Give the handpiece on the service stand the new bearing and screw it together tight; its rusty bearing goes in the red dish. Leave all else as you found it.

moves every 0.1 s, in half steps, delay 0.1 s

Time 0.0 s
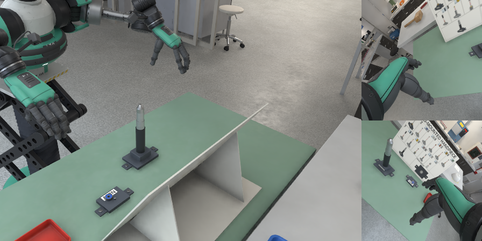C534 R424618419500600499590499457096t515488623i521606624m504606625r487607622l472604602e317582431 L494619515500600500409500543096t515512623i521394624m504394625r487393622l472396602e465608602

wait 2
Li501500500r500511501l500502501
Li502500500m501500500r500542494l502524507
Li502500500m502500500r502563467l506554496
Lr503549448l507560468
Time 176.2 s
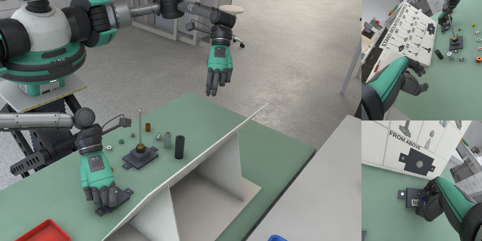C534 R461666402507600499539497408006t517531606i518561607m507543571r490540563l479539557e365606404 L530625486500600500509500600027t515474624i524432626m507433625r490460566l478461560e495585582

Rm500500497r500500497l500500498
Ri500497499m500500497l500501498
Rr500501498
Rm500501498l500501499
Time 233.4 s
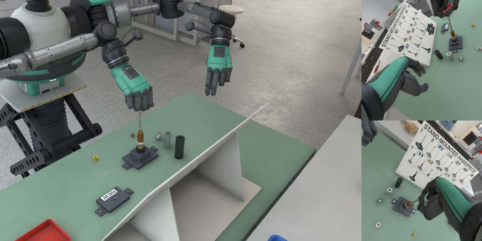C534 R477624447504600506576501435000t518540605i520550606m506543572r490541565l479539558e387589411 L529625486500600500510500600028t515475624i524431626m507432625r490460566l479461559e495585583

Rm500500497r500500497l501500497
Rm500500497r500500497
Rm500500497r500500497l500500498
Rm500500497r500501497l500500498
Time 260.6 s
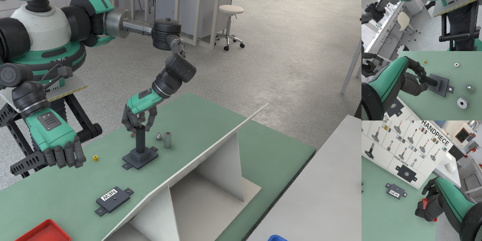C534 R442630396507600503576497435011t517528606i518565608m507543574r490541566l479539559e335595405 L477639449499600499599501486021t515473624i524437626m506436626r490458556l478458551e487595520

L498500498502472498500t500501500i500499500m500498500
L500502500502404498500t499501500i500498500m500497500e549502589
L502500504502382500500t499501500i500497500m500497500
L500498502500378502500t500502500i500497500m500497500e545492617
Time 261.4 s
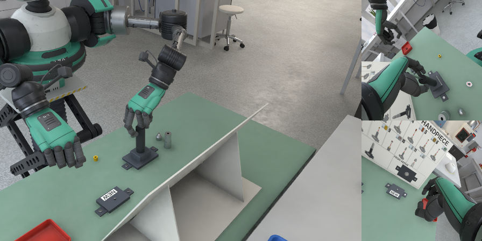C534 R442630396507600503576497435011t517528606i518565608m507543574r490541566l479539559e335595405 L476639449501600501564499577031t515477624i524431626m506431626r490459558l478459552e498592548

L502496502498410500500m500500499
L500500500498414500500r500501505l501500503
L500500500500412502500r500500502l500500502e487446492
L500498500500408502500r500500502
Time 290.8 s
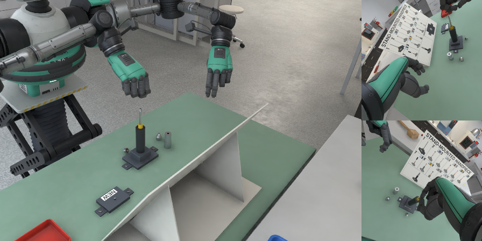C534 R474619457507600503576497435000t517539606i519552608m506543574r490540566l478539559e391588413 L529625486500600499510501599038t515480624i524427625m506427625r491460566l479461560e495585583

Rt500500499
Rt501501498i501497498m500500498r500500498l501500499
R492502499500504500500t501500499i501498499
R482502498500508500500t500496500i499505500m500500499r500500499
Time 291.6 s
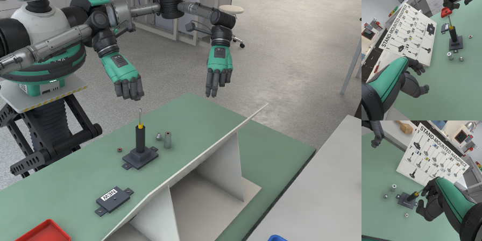C534 R468622456508600503567497426006t518532606i518562608m506544574r490540566l479539559e389588412 L529625486500600499510501599038t515480624i524427625m506427625r491460566l479461560e495585583

R480560498500538500500e514476512
R488570499500538502500e522476517
R492576499500538500500e529478523
R492580499500538500500e533484526
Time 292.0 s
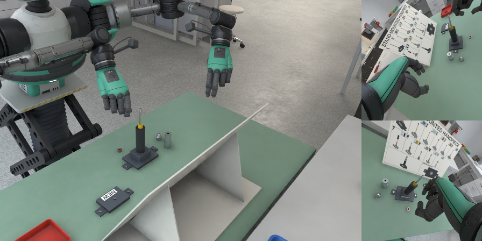C534 R463635456508600500545497411011t518529607i518565608m506544575r490541566l479539559e392585414 L529625486500600499510501599038t515480624i524427625m506427625r491460566l479461560e495585583

R492576499500536500500e536488530
R494576499498536500500e538500530
R494566499498532500500e533506526
R496546499500522500500e523502519
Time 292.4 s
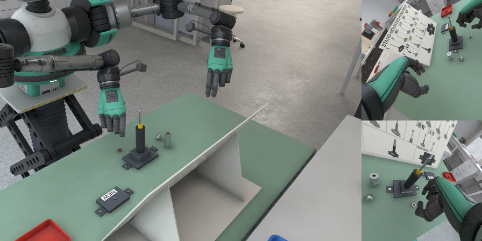C534 R462652455508600498519496402011t518529607i518565608m506544575r490541566l479539559e400583420 L529625486500600499510501599038t515480624i524427625m506427625r491460566l479461560e495585583

R498524498500512500500
R498508500
hold
hold
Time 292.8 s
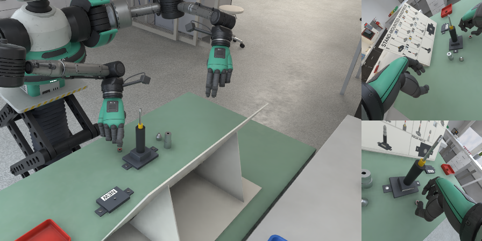C534 R461659455507600497508496400011t518529607i518565608m506544575r490541566l479539559e403584423 L529625486500600499510501599038t515480624i524427625m506427625r491460566l479461560e495585583

hold
R498512500
R496526500
R494534501
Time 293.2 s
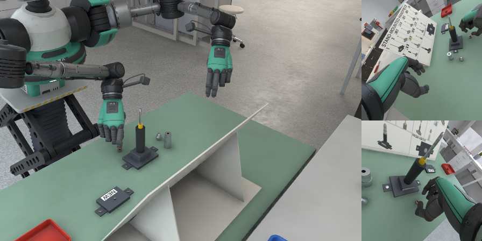C534 R461661455507600497508496400011t518529607i518565608m506544575r490541566l479539559e403585423 L529625486500600499510501599038t515480624i524427625m506427625r491460566l479461560e495585583

R494536501t500503500i500497500
R496532499t500505500i501495500
R498524500
R500512500i501495500
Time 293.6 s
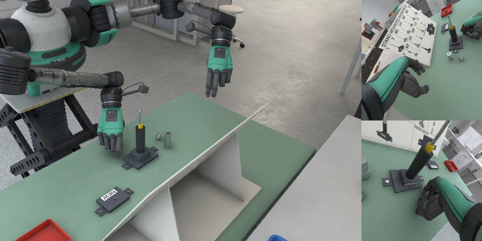C534 R460668455507600497508496400006t518532607i518562608m506543574r490541566l479539559e404588423 L529625486500600499510501599038t515480624i524427625m506427625r491460566l479461560e495585583

Ri500495500
Rt500497499i500499499
Rt500500498i500498498m500500498r500500498l500500499
Rm500500497r500500497l500500497
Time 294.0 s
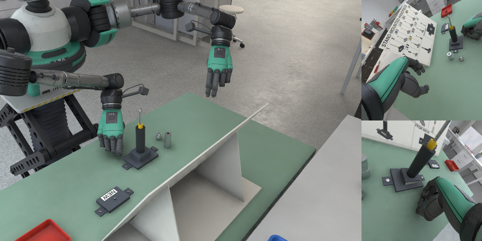C534 R460669455507600497508496400005t518532606i518559608m506543574r490541566l479539559e405589423 L529625486500600499510501599038t515480624i524427625m506427625r491460566l479461560e495585583

Rt500503499m500500497
Ri500498500m500500497r500500497l501500498
Rm500500497r500500497l501501498
Rt500502499m500500497l500501498
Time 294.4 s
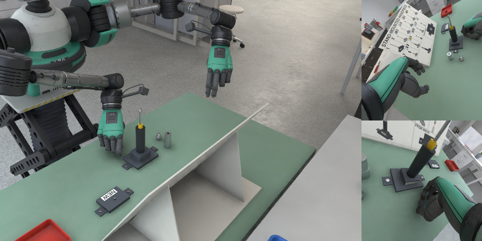C534 R460669455507600497508496400003t517533606i518559608m506544570r490540562l479540556e405589423 L529625486500600499510501599038t515480624i524427625m506427625r491460566l479461560e495585583

Ri501496499m500500497r500501498l500501498
Rt501502499
hold
R500498500
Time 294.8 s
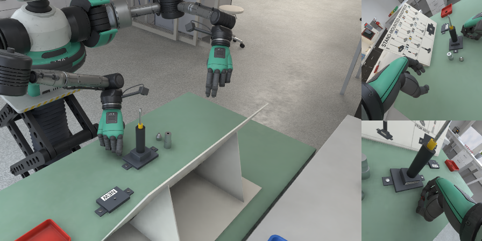C534 R460669455507600497508496400003t518533606i519559608m506544567r491541560l479541554e405589423 L529625486500600499510501599038t515480624i524427625m506427625r491460566l479461560e495585583

R500484500
R500464500500498500500
R500434500500486500500
R500410500502474500500
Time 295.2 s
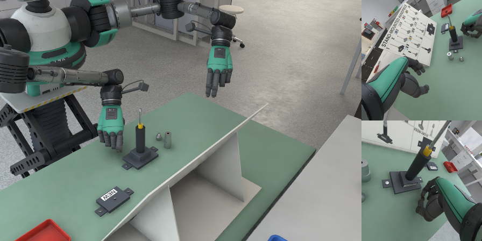C534 R460663455507600497510496401003t518533606i519559608m506544567r491541560l479541554e404587423 L530625486500600499510501599038t515480624i524427625m506427625r491460566l479461560e495585583

R500400500502466500500
R502396500500464500500
R502396498500462502500
R504398498500462502500
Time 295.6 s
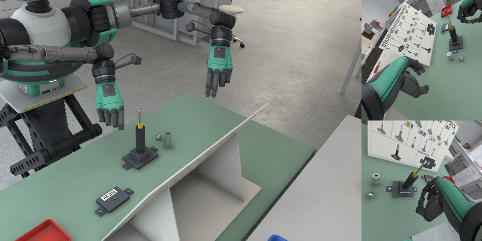C534 R461642455508600499534496406003t518533606i519559608m506544567r491541560l479541554e395575419 L529625486500600499510501599038t515480624i524427625m506427625r491460566l479461560e495585583

R508408497500464500500
R517420494500464500500
R540438485500462500500
R560456476500462500500
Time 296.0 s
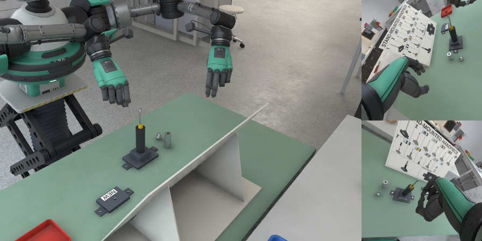C534 R463623454508600501559496419003t518533606i519559608m506544567r491541560l479541554e384568415 L529625486500600499510501599038t515480624i524427625m506427625r491460566l479461560e495585583

R567480474500466500500
R561500474500474500500t499502499i500496497m500501499r499501499
R540516483500484500500
R517522494
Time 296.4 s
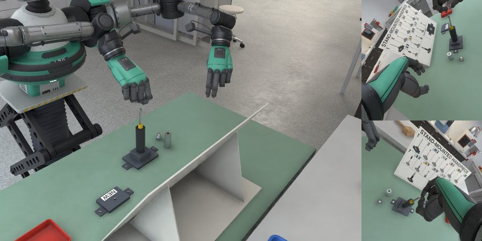C534 R476619449506600503575497434003t518533606i518559608m506544566r490542559l479541554e384570414 L530625486500600499510501599038t515480624i524427625m506427625r491460566l479461560e495585583

R504516500
R500506500
hold
hold
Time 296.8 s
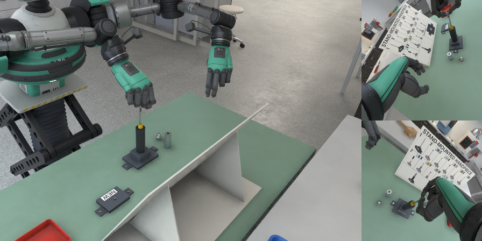C534 R478622448507600503576497435004t518533606i518559608m506545566r490542559l479541554e385572414 L529625486500600499510501599038t515480624i524427625m506427625r491460566l479461560e495585583

R500504500t500503499i501495497
R500506500500502498500t500504499i501494497m500500499r500500499l500500498
R500508500500514498500m500500498r500501498
R500508500500522500500t500505498m500500498r500501498l500501498
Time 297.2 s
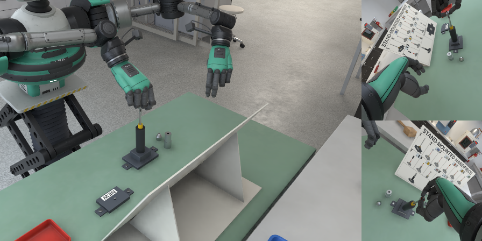C534 R478623448508600502575496434004t518533607i518558607m506545565r490542558l478541553e385572414 L529625486500600499510501599038t515480624i524427625m506427625r491460566l479461560e495585583

R500506502500504500500m500500498r500501498
R500504500500484500500t500505498
R500504500500484500500
hold
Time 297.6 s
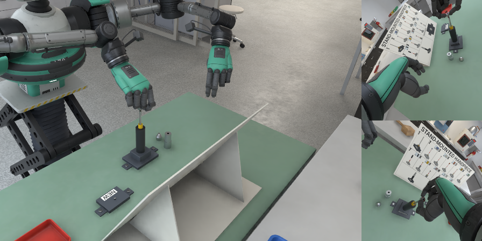C534 R478624448508600502575496434004t518533607i518558607m506545563r490543556l478542551e385572414 L529625486500600499510501599038t515480624i524427625m506427625r491460566l479461560e495585583

hold
R500504500500498502500
hold
hold
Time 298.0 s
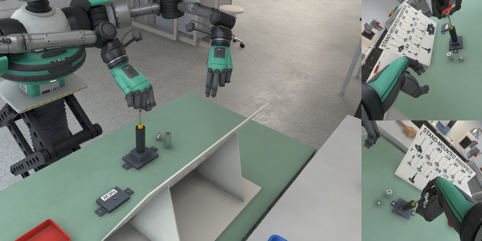C534 R478624448507600503576496435004t518533607i518558607m506545563r490543556l478542551e385573414 L529625486500600499510501599038t515480624i524427625m506427625r491460566l479461560e495585583

R500502500t500504498i501496498
Rt500501499i500499499
Rt500499500i500501500
Rt500498500
R500500500t500497500i500502500
Rt500497500i500503500
Rt500497500i499505500m500500502r500499501l500499501
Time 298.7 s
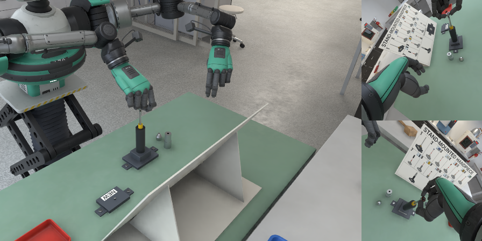C534 R478624448507600503576496435006t518531607i518559607m506545563r490543556l478542551e385573414 L529625486500600499510501599038t515480624i524427625m506427625r491460566l479461560e495585583

Rt500499500m500499506r500500503l500500503
Rm500498507r500498505l500499504
Rm500499507r500499503
Rm500500505r500497504l501497504
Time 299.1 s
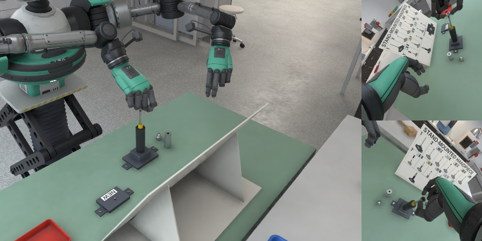C534 R478624448507600503576496435010t518528607i518564607m506543569r490542559l478541554e385573414 L529625486500600499510501599038t515480624i524427625m506427625r491460566l479461560e495585583

R498492500502500502500r500498504l501498503
R498484498504500503500m500501502l501499503
R498480498505500505500r500500502
R498482498505500505500t500503500i500498501r500501502l500500501
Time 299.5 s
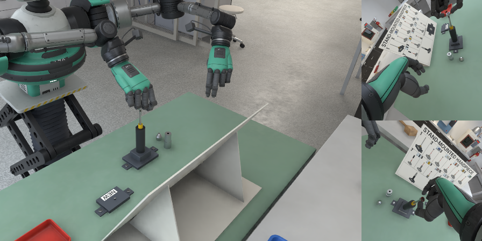C534 R477622448505600505576499435010t518529607i518565607m506543574r490539565l479539558e385572414 L529625486500600499510501599038t515480624i524427625m506427625r491460566l479461560e495585583

Rt500505500i501495501l500500501
R498498498500498502500
R500500498500498500500t500503500i501494500e496494500
R500500500i501494500
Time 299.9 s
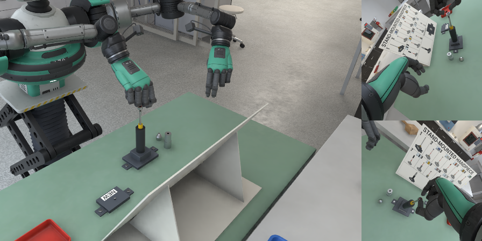C534 R477620448503600506577502436005t518533607i518561608m506544574r490540566l478539560e384572414 L529625486500600499510501599038t515480624i524427625m506427625r491460566l479461560e495585583

Rt500502500i500494500
Rt500502499i500494499
Rt500503499
Rt500503500
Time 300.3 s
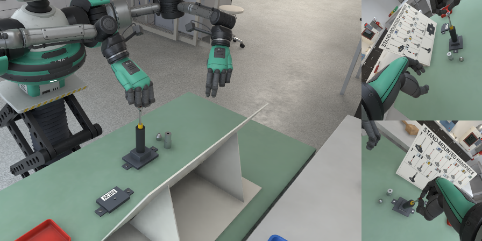C534 R477620448503600506577502436000t518536606i519553608m506544574r490540566l478539560e384571414 L529625486500600499510501599038t515480624i524427625m506427625r491460566l479461560e495585583

R500502500t500503500
R500506500500502500500t500504500i500499500
R498508500t500504500
R498510500t500504500
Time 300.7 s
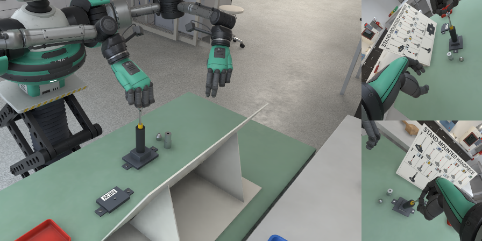C534 R477621448503600506576502435000t518539607i519552608m506544574r490540566l478539560e384571414 L529625486500600499510501599038t515480624i524427625m506427625r491460566l479461560e495585583

R498512498t500501498i501497498r500500499l500500499
R498516498t500502498m500500497r500500497l501501498
R498520500t501504498i501495498l501500497
R498524500t501506498i501494498m500500497r500500497l501500497
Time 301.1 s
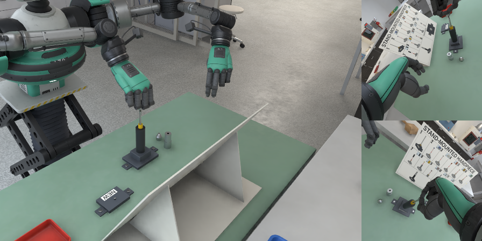C534 R477622448504600506576501435000t518540605i520551607m506544573r490540565l479539559e384572414 L529625486500600499510501599038t515480624i524427625m506427625r491460566l479461560e495585583

R498524500m500500497r500500497
R498524500m500500497r500500497l501500498
Rm500500497r500500497l500501498
Rm500500497r500500497l500501498
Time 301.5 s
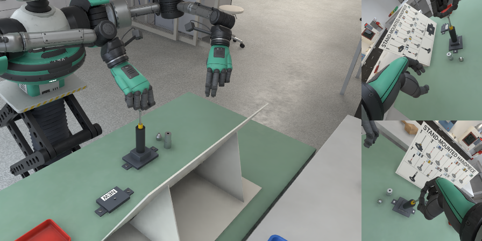C534 R477623448505600506576500435000t518541605i521551606m506544569r490540561l479539555e384572414 L529625486500600499510501599038t515480624i524427625m506427625r491460566l479461560e495585583

Rm500500497l500500498
Rm500500497r500501498l500501498
R498518500m500500497
R500506500m500501498r500501498l500501499
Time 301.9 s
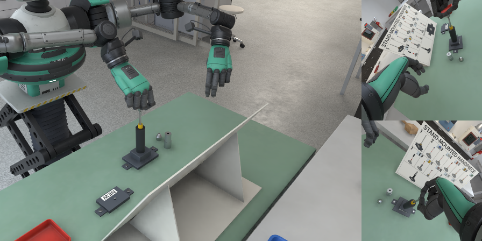C534 R477623448505600506576501435000t518541605i521551606m506544565r490540558l479540553e384572414 L529625486500600499510501599038t515480624i524427625m506427625r491460566l479461560e495585583

R500494502
R500490502t500503499i499497499m500500502r500500501l500500501
Rt500499500i499503500m500499507r500500504l500500503
R498494502t500496500i498507500m500500508r500499508l501497505
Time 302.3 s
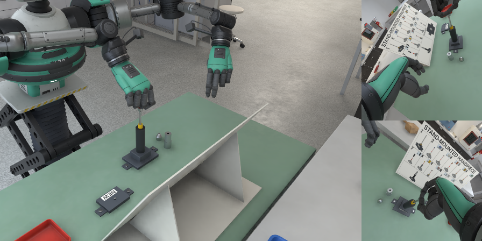C534 R477622448503600506576502435000t517540606i520551607m506544565r491541558l478541552e384572414 L530625486500600499510501599038t515480624i524427625m506427625r491460566l479461560e495585583

R498494502i499507500m500500506l501498506
Ri499504501m500500502l500499504
Rm500500502r499500502l500500503
Rm500500502
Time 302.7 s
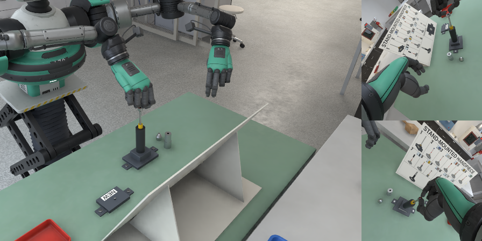C534 R477621448503600506576502435000t517536606i519558608m506544572r490540565l479539559e384572414 L529625486500600499510501599038t515480624i524427625m506427625r491460566l479461560e495585583

R500500500r500500501
Rm500500501
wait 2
R500508500m500500501
R500514500
R498516500
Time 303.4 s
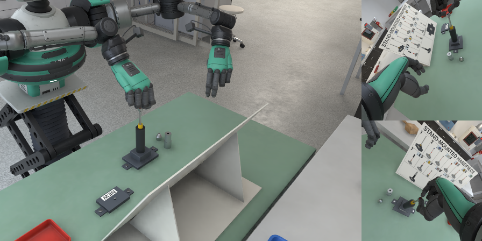C534 R477623448503600506576502435000t517536606i519558608m506544574r490540566l479539560e385572414 L529625486500600499510501599038t515480624i524427625m506427625r491460566l479461560e495585583

R498516500
R498522498
R498528498t500500501
R498536498i500500501m500500499r500500499l500501499
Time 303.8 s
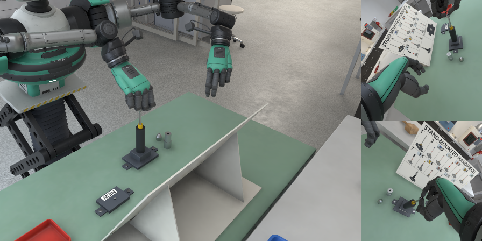C534 R477623448505600506576500435000t518536605i519557606m506544574r490540566l479539560e384573414 L529625486500600499510501599038t515480624i524427625m506427625r491460566l479461560e495585583

R498540498m500500498l500501498
R498542498r500501498
R498540498m500500498
R498534498
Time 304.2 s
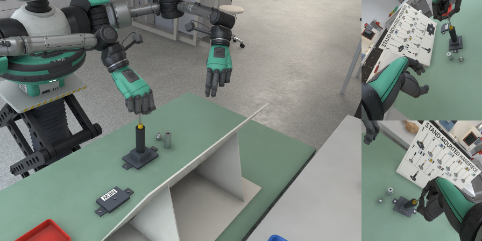C534 R477627448505600506576500435000t517536604i519557605m507544573r490540565l479540558e385574413 L529625486500600499510501599038t515480624i524427625m506427625r491460566l479461560e495585583

hold
R498524498
hold
R498524498
R498534498
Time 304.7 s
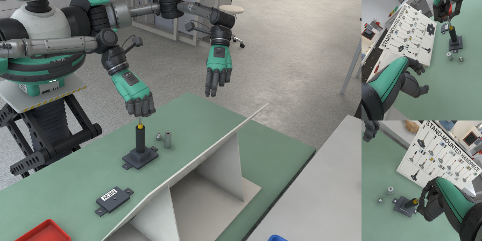C534 R477628448505600506576500435000t517536604i519557605m507544572r490541564l479540558e385575413 L529625486500600499510501599038t515480624i524427625m506427625r491460566l479461560e495585583

R498544498
R498552498
R498554498
R498550498
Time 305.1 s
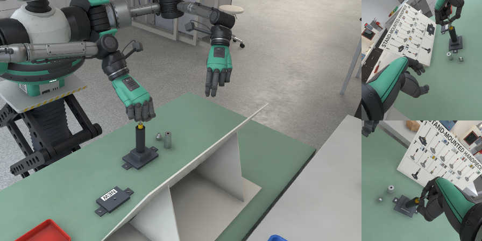C534 R477633448505600506576500435000t517536604i519557605m507544572r490541564l479540558e385576413 L529625486500600499510501599038t515480624i524427625m506427625r491460566l479461560e495585583

R498544498
R498534496
hold
hold
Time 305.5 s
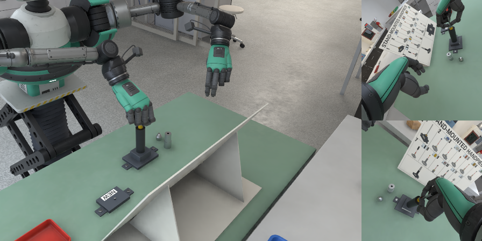C534 R477636448505600506576500435000t517537604i519557605m507544572r490541564l479540558e386578413 L529625486500600499510501599038t515480624i524427625m506427625r491460566l479461560e495585583

R498514496t500499502i499500502r500500499l500500499
R498500496t500500501i500500501r500500499l500500499
R498490498t500499500i500501500r500500501l500500501
R498484498t500498500r500500501l500500501
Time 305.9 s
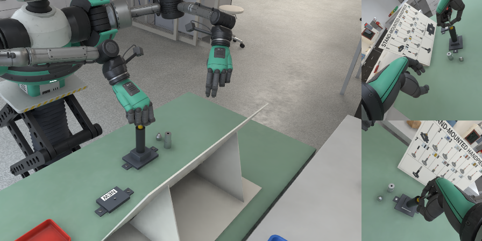C534 R477635448503600506576502435000t518536604i519557606m507544572r490541563l478540557e386578413 L530625486500600499510501599038t515480624i524427625m506427625r491460566l479461560e495585583

R498486500t500498499i500503499
Rt500497500i500503500
Rt500495501i499505501m500500501
Rt500495502i499505502m500500502r500500501l501500501
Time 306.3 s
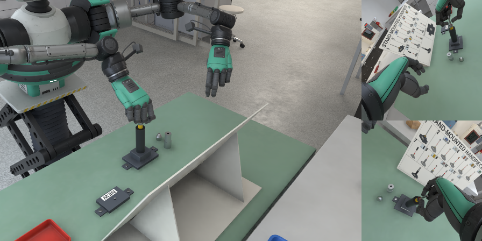C534 R477633448503600506576501435005t517532604i519561605m507544572r490541564l478540558e385577413 L529625486500600499510501599038t515480624i524427625m506427625r491460566l479461560e495585583

R500500500i499504502
hold
R493498495t500499501m500500501r500499501 L491504495500498500500
R486496484 L480512488500496500500t501490499i500504500m500505499r500500499l500500499
